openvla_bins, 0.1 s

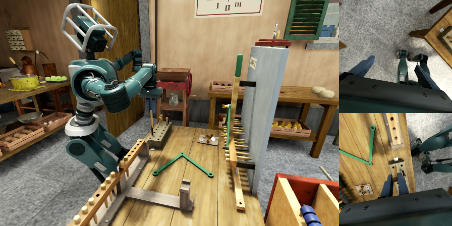R -95 -14 923, 1 93 37, -97 -9 25, 14. L -244 -249 1386, 0 93 37, 23 36 -91, 110. Base. Camera 571, -1 -93 -37

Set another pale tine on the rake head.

121 134 112 128 128 128 0 128 128 128 128 128 128 255 128 128 128
